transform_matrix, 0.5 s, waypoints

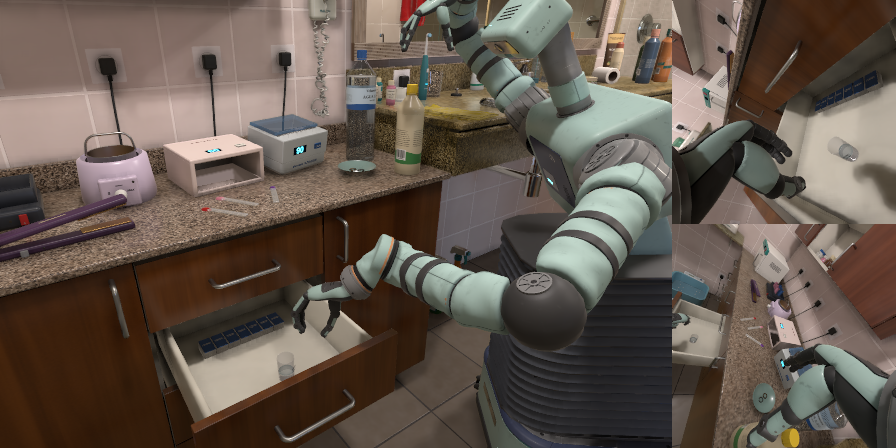R 457 -127 646, 0 0 -100, 100 0 0, 81, tips 13 -10 103, 18 89 104, 3 90 105. L 668 253 164, 24 17 -96, -97 4 -23, 28, tips 13 -18 105, 17 -59 106, 3 -59 105. Camera 561 898 673, 9 -91 -41, -100 -10 -1
right matrix: 0.000 1.000 -0.002 0.457 1.000 0.000 0.000 -0.127 0.000 -0.002 -1.000 0.646; gripper: 0.081; thumb: 0.013 -0.010 0.103; index: 0.018 0.089 0.104; middle: 0.003 0.090 0.105
left matrix: -0.002 -0.971 0.238 0.668 -0.985 0.043 0.169 0.253 -0.174 -0.234 -0.956 0.164; gripper: 0.028; thumb: 0.013 -0.018 0.105; index: 0.017 -0.059 0.106; middle: 0.003 -0.059 0.105

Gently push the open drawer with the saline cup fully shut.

right matrix: 0.000 1.000 -0.001 0.456 1.000 0.000 -0.001 -0.127 -0.001 -0.001 -1.000 0.646
left matrix: -0.048 -0.848 0.528 0.596 -0.956 0.193 0.222 0.315 -0.290 -0.494 -0.820 0.174; gripper: 0.020; thumb: 0.013 -0.022 0.105; index: 0.017 -0.057 0.105; middle: 0.003 -0.056 0.105
